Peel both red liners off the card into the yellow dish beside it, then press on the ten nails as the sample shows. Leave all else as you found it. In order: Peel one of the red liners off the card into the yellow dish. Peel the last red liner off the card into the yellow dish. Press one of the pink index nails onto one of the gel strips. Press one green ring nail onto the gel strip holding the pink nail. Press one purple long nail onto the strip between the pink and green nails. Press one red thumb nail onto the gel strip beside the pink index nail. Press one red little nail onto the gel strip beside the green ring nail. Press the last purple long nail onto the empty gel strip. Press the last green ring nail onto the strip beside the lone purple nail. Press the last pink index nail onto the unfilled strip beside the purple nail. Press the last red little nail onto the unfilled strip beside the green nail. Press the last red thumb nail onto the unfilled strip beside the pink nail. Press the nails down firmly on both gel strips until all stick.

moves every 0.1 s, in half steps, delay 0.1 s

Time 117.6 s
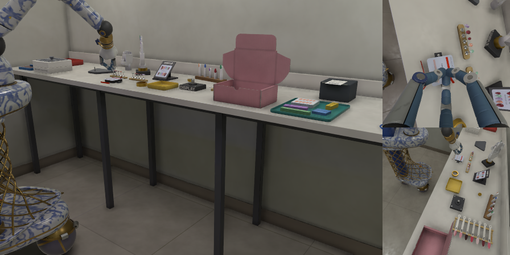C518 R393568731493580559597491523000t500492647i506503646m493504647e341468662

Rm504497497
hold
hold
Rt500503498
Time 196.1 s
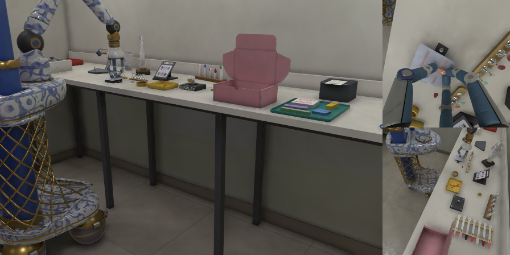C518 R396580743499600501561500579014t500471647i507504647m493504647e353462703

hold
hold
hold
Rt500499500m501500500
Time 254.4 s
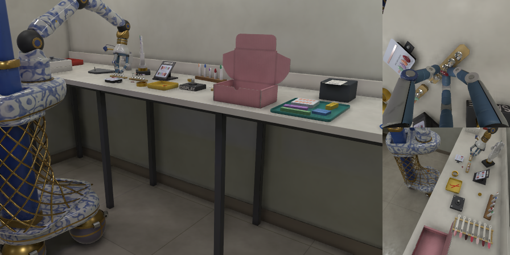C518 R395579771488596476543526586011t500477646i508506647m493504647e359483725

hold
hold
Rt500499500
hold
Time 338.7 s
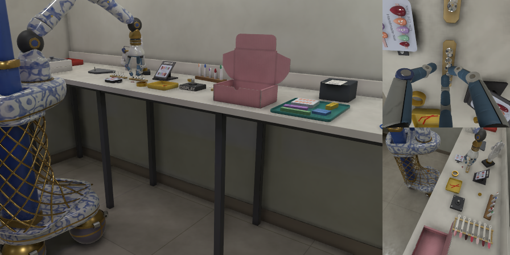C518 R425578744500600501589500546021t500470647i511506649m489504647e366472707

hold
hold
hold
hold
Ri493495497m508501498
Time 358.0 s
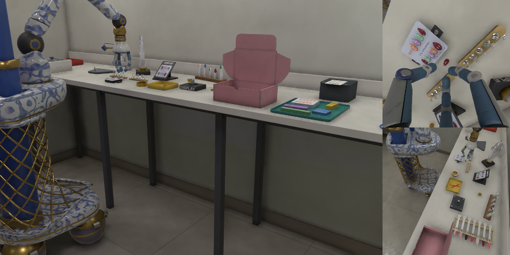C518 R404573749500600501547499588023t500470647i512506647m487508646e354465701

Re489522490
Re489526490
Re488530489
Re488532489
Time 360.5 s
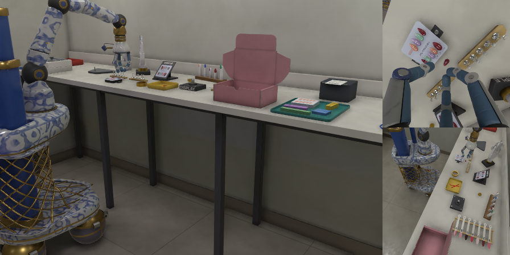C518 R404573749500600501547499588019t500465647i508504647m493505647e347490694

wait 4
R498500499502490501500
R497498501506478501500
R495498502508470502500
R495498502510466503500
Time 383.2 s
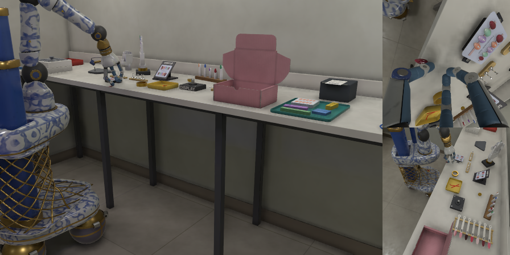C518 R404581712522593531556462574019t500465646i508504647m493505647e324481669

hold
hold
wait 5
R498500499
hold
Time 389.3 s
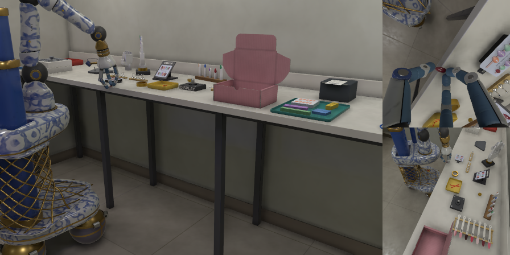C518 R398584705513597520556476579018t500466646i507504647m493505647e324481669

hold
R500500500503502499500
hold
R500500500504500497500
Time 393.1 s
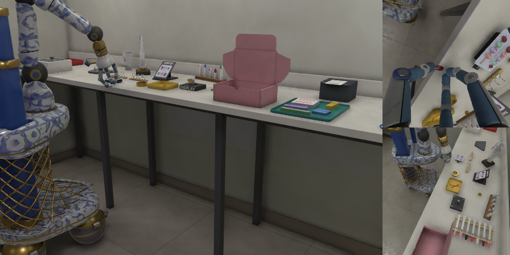C518 R399583705519594527555467577017t500466646i507504647m493504647e320481667

R501504498
R498504499
hold
R500502500
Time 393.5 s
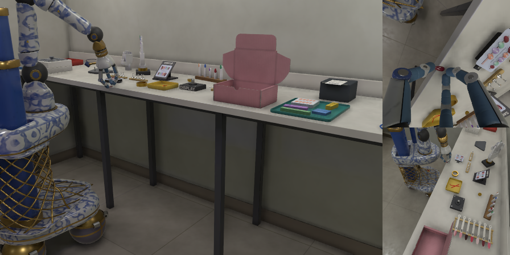C518 R398583705519594527555467577017t500466646i507504647m493504647e321481667

hold
hold
hold
R498500499
hold
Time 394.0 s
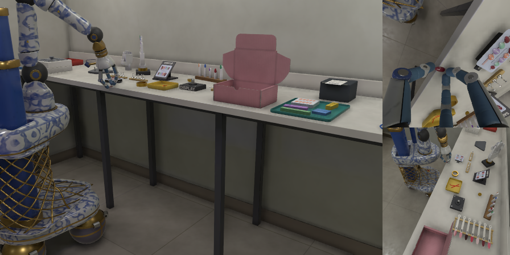C518 R399584705519594527555467577017t500466646i507504647m493504647e321481667

R499502497
R499504497
R499504497
R499504497
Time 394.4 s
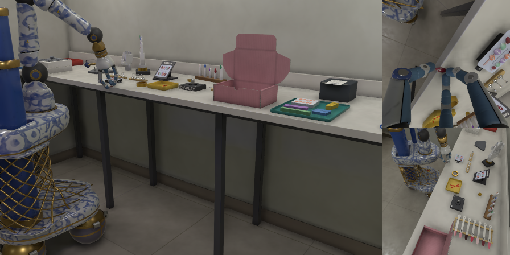C518 R398584705519594527555467577017t500466646i507504647m493504647e321481667

R499504497
hold
R498504499m500499500
R496504498m500499500
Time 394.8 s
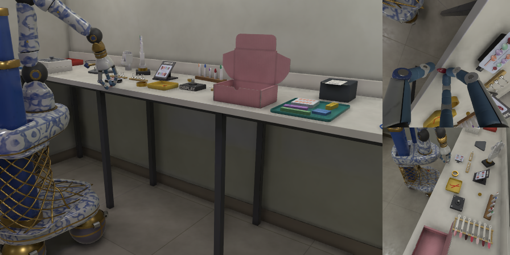C518 R398584704519594527555467577018t500466646i507504647m493505647e321481667

hold
R499504497i500499500
R499504497
hold
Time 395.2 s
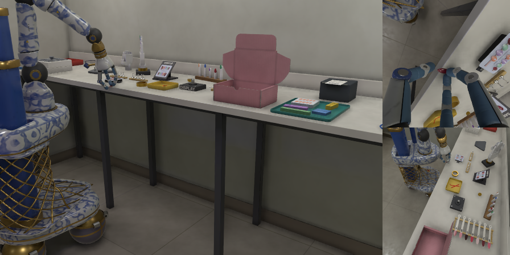C518 R398584704519594527555467577019t500466646i508505647m493506647e320481667

hold
R498504499
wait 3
R498502499
hold
hold
R497502501
Rm500499500
R498502499
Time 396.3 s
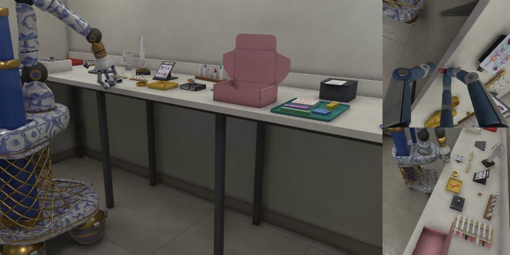C518 R397584704519594527555467577018t500466646i508505647m493506647e320481667

hold
R498502499
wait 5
R500498500
R500492500
R501488503
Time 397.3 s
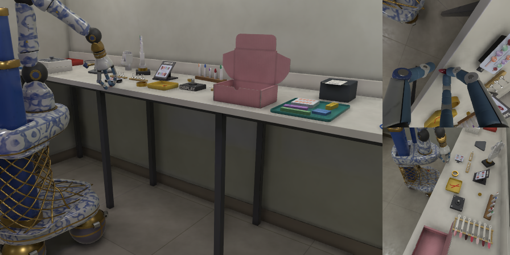C518 R397583703519594527555467577018t500466646i508504647m493505648e319481667

R503488504
R504488505
R505488507
R506490510
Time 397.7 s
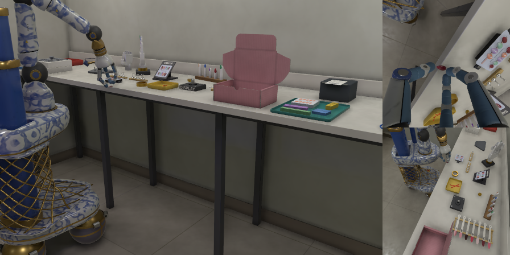C518 R398581704519594527555467577018t500466646i508504647m493505648e319481666

R506494510
R507496508
hold
R504502502
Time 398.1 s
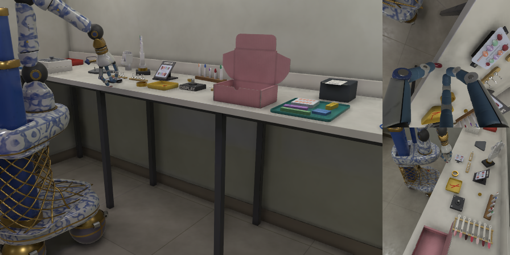C518 R399580706519595527555467577018t500466646i508504647m493505648e320481667

R502504501
hold
R498502499
R498502499
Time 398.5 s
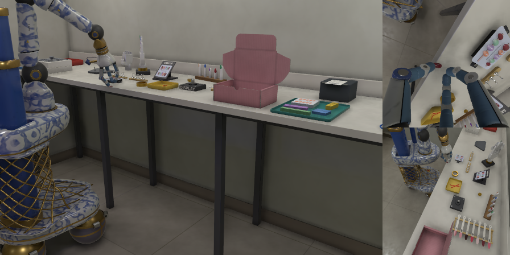C518 R399581706519594527555467577018t500466646i508504647m493505648e320481667

R500502500
hold
hold
R500500500
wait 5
R500502500
hold
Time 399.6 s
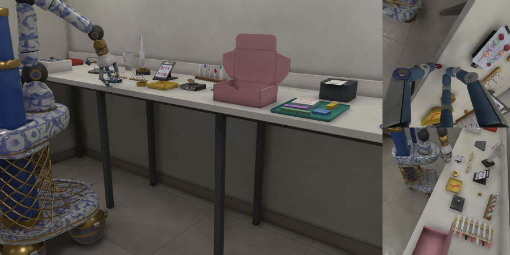C518 R399581706519594527555467577018t500466646i508504647m493505648e321481667

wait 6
R502500501
hold
hold
R499502502
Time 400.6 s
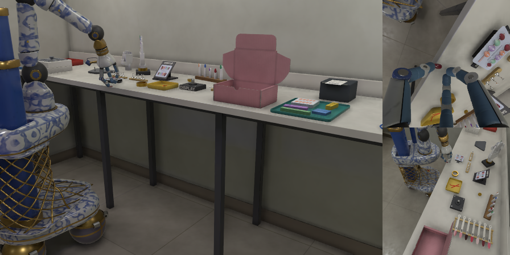C518 R400582706519594527555467577018t500466646i508504647m493505648e321481667

hold
hold
hold
hold
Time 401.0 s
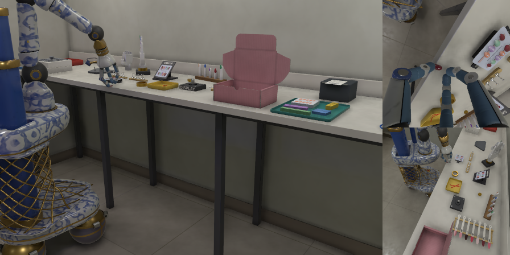C518 R399582707519594527555467577018t500466646i508504647m493505648e321481668

hold
hold
hold
R501500498
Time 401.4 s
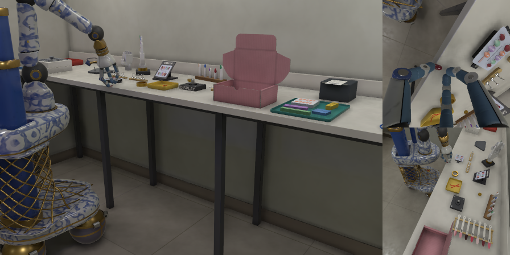C518 R399582707519594527555467577018t500466646i508504647m493505648e321481668

hold
R498500499
R498500499
hold
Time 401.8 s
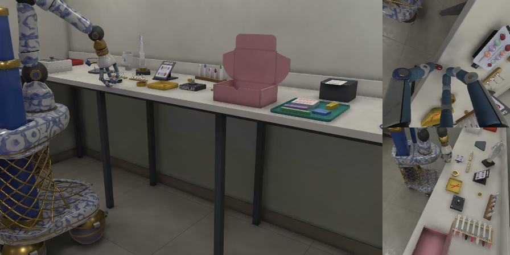C518 R399582706519594527555467577018t500466646i508504647m493505648e321481667

hold
hold
R498500499
hold
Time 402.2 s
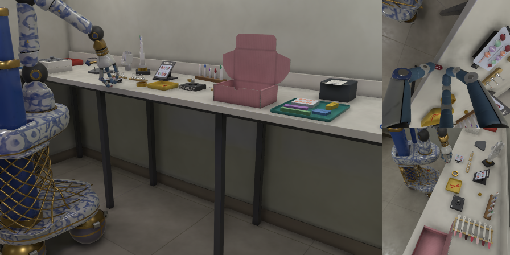C518 R399582706519594527555467577018t500466646i508504647m493505648e321481667

hold
hold
Ri501501500m498500500
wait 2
Ri501501500
Ri501501500m499501500
Ri501501500m499501500
Ri501501500
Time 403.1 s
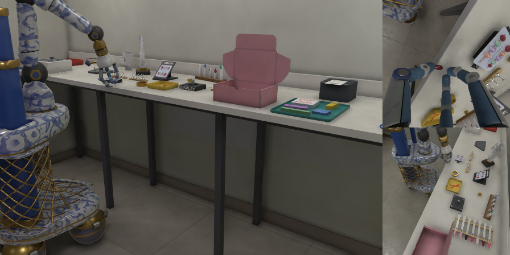C518 R399582706519594527555467577022t500466646i510506647m490506647e321481667

Ri501501500m499501500
Ri501501500m499501500
Ri501501500
Ri501501500m499500500
Ri501500500m499500500
Ri499499500m501499500
hold
hold
Ri499499500m502499500
Ri499499500
Ri499499500m502499499
Ri499499500m502499499
Ri499499500m502499499
Ri498499500
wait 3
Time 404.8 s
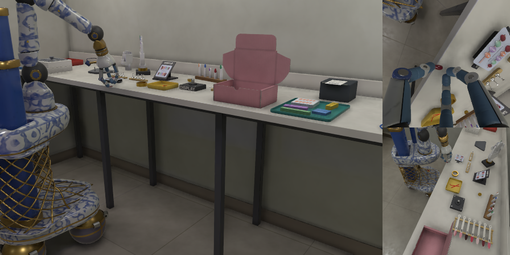C518 R399582706519594527555467577018t500466646i508504647m493504647e321481667

hold
R501500498
R501502498
hold
R498502499
hold
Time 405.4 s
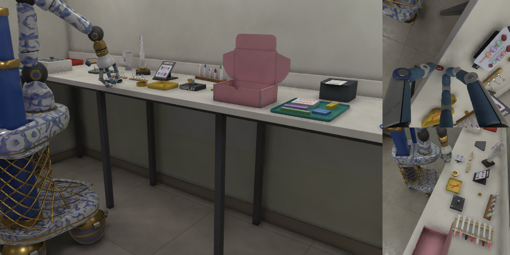C518 R399582706519594527555467577018t500466646i508504647m493504647e321481667

hold
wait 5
R498498499499500502500
R499496497496500503500
R501496498495500504500
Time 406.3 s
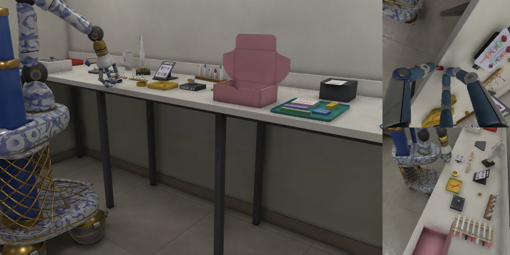C518 R399582705518595526555469577018t500466646i508504647m493504647e321481667

R502496501493500505500
R501496503493500505500
R501498503494500503500
R502500501496500503500
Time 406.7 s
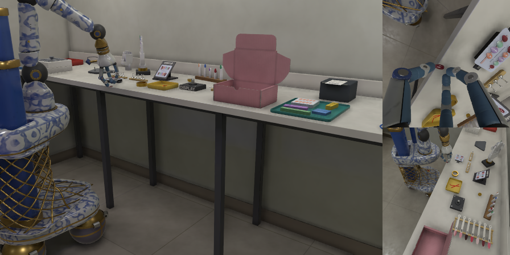C518 R399582706515597521556474578018t500466646i508504647m493504647e323481669

R502500501496500503500
hold
R499500502
hold
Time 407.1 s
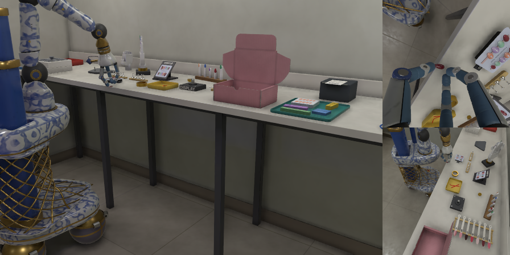C518 R399582706514597520557476579018t500466646i508504647m493504647e324481669

hold
Rt500501501
hold
Rt500502500
Rt500503500
Rt500503500
Rt500503500
hold
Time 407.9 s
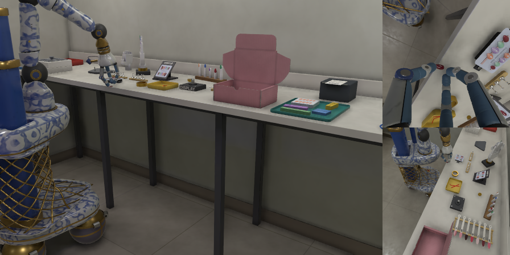C518 R399582706514597520557476579015t500470647i508504647m493504647e323481669

hold
Rt500501500
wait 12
R502502501
hold
R502504501
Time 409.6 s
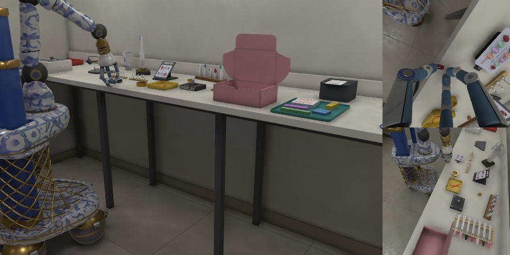C518 R399582706514597520557476579014t500472647i508504647m493504647e324481669

hold
R500502500
hold
R500502500
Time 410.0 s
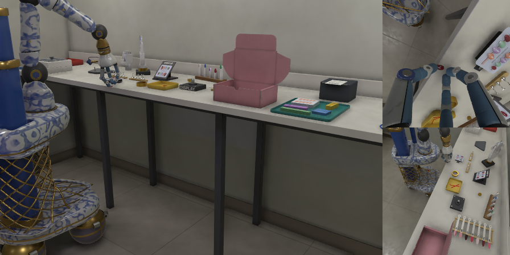C518 R399583706514597520557476579014t500472647i508504647m493504647e324481669

R498502499
hold
R499500497
R499502497
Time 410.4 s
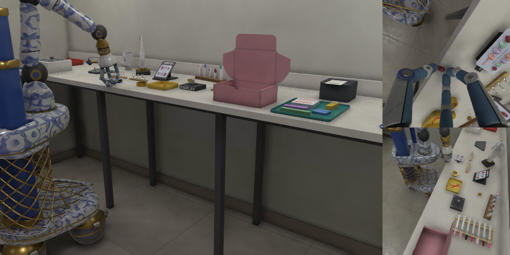C518 R399583706514597520557476579014t500472647i508504647m493504647e324481669

hold
hold
hold
hold
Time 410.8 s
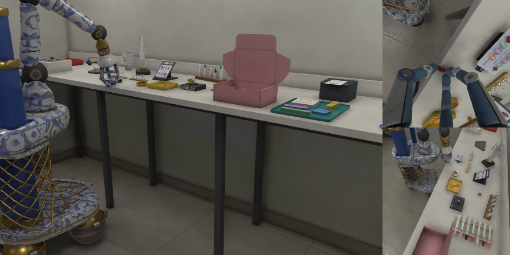C518 R399583705514597520557476579014t500472647i508504647m493504647e324481669

hold
hold
R498502499
hold
R498502499
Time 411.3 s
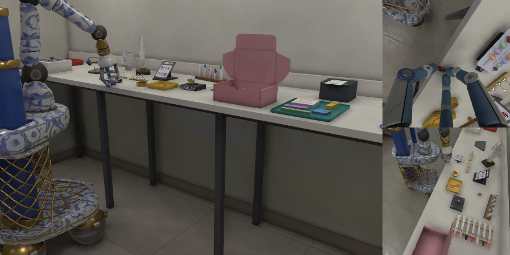C518 R399583705514597520557476579014t500472647i508504647m493504647e324481669

R499502497
R499502497503500499500
R498502499
R498502499504500497500
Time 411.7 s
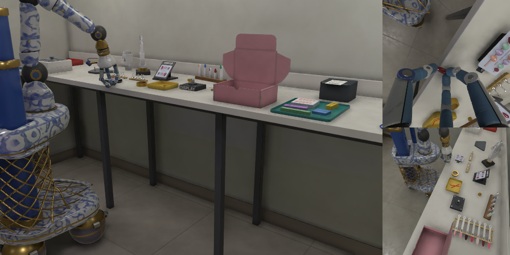C518 R398584705514597521556475579014t500472647i508504647m493504647e324481669

hold
hold
hold
hold
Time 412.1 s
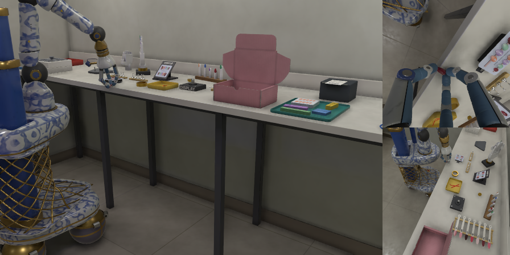C518 R398584705515596522556473578014t500472647i508504647m493504647e323481669

hold
hold
hold
R500498500
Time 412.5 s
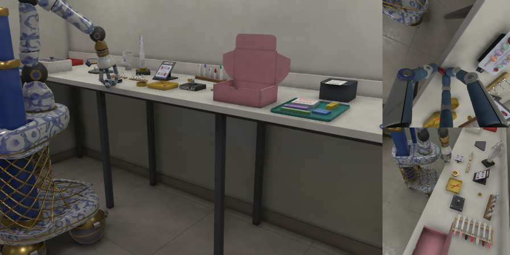C518 R398584705515596522556473578014t500472647i508504647m493504647e323481669

hold
hold
R499500497
hold
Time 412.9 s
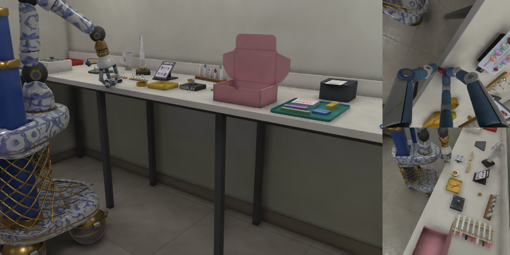C518 R398584705515596522556473578014t500472647i508504647m493504647e323481669

hold
hold
hold
hold
